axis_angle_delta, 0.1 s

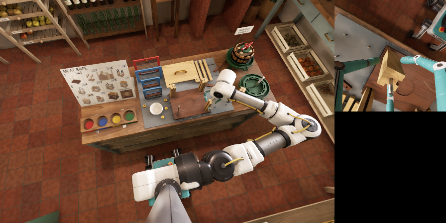R 397 -385 136, -1 1 -100, 1 100 1, 51, tips 0 -32 200, 28 16 199, -28 16 199. Base. Camera 53 -23 1070, 35 -7 -93, -21 -98 -1

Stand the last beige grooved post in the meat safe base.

position: 0.0 -0.1 5.8; rotation: 0.05 0.05 -1.00 1.0; gripper: 5.1; thumb: 0.0 0.0 0.0; index: 0.0 0.0 0.0; middle: 0.0 0.0 0.0
base: 0.0 0.0 0.0
